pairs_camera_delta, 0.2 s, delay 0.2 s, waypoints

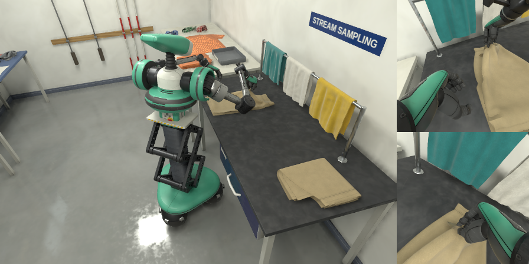R 399 -340 1872, 4 67 75, 98 -17 10, 0, tips 14 39 124, 22 52 126, 1 51 125, -13 47 122, -28 49 109. L 145 -424 1988, 16 96 25, -97 20 -16, 44, tips 15 -17 124, 21 -76 126, 4 -76 125, -12 -77 122, -28 -79 109. Base. Camera 1830, -7 -78 -62

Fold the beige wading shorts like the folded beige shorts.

R: position x=+4 y=-4 z=-8 rotation rx=+6.7 ry=-5.1 rz=-2.9 thumb thumb_x=+7 thumb_y=+40 thumb_z=-23 index index_x=-4 index_y=-25 index_z=-13 middle middle_x=+3 middle_y=-11 middle_z=-6 ring ring_x=+0 ring_y=+0 ring_z=+0 little little_x=+0 little_y=+0 little_z=+0 | L: position x=+38 y=-18 z=+11 rotation rx=-5.7 ry=+1.1 rz=-1.0 grip=-1 thumb thumb_x=+0 thumb_y=+0 thumb_z=+0 index index_x=+0 index_y=+0 index_z=+0 middle middle_x=+0 middle_y=+0 middle_z=+0 ring ring_x=+0 ring_y=+0 ring_z=+0 little little_x=+0 little_y=+0 little_z=+0 | base forward=+0 left=+0 turn_left=+0.0
